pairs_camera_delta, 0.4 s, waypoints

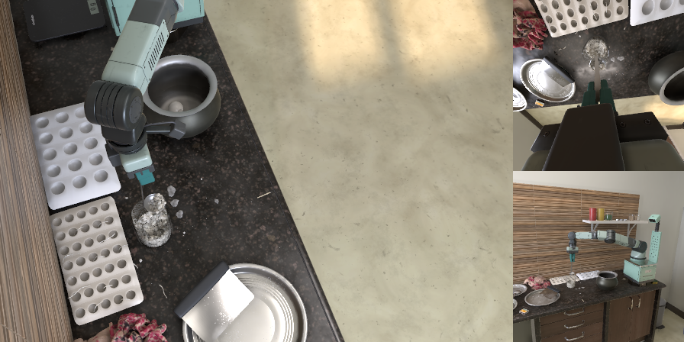R -219 6 1065, 4 50 86, -34 -81 48, 10. Camera 1204, 4 -49 -87

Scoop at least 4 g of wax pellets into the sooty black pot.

position x=+36 y=-64 z=+14 rotation rx=+3.5 ry=+2.8 rz=-2.8 grip=-9
